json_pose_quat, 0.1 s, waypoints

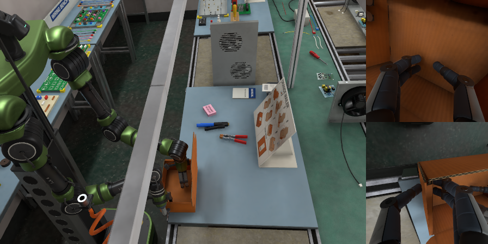R 463 -96 41, 13 22 -97, -6 97 22, 17, tips 0 -17 143, 12 18 146, -12 17 146. L 524 46 26, 8 -36 -93, -18 91 -37, 23, tips 0 21 145, 12 -20 147, -12 -20 147. Base. Camera 751 -873 1342, -14 71 -69, 99 10 -11
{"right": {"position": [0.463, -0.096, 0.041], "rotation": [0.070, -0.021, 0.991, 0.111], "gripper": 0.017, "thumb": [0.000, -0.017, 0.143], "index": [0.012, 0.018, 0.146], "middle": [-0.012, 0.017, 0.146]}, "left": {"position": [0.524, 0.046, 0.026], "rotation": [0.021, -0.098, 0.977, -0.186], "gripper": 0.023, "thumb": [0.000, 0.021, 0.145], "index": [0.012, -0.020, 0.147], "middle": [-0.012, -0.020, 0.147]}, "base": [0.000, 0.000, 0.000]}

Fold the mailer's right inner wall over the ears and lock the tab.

{"right": {"position": [0.463, -0.100, 0.043], "rotation": [0.066, -0.015, 0.983, 0.171], "gripper": 0.002, "thumb": [0.000, 0.002, 0.134], "index": [0.012, -0.002, 0.138], "middle": [-0.012, -0.003, 0.138]}, "left": {"position": [0.523, 0.045, 0.016], "rotation": [0.018, -0.096, 0.976, -0.193], "gripper": 0.038, "thumb": [0.000, 0.034, 0.148], "index": [0.012, -0.019, 0.147]}, "base": [0.000, 0.000, -0.001]}
